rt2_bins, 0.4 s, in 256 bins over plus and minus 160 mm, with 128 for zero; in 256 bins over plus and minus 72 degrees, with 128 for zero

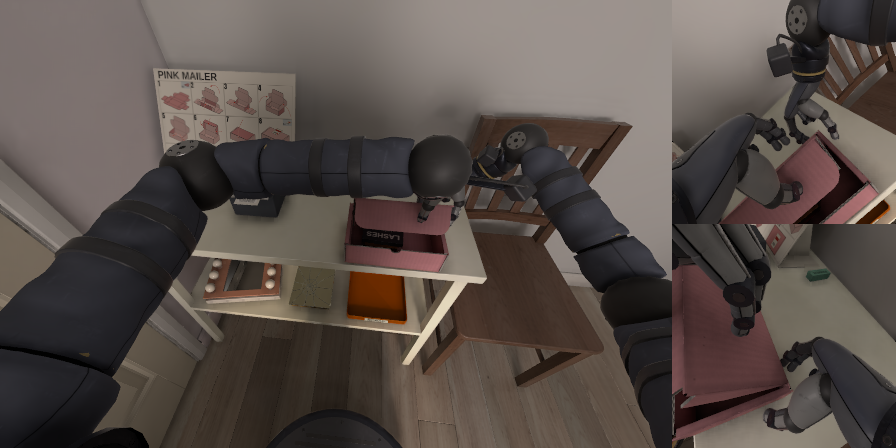R 599 -184 823, -35 14 -93, 68 72 -15, 61, tips 15 9 125, 23 84 125, 6 85 125, -10 40 66, -22 39 60. L 527 -127 919, 19 -4 -98, -96 21 -19, 52, tips 15 -13 124, 24 -80 125, 7 -79 125, -10 -40 66, -21 -39 60. Base. Head 6 47. Camera 128 8 1267, 68 7 -73, 10 -99 0

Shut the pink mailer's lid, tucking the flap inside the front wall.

0 125 128 128 128 128 128 93 128 128 128 128 128 128 128 128 128 128 128 128 128 128 128 126 129 101 124 112 128 144 129 128 129 128 128 128 128 128 128 128 128 128 128 128 128 128 128 128 128 128
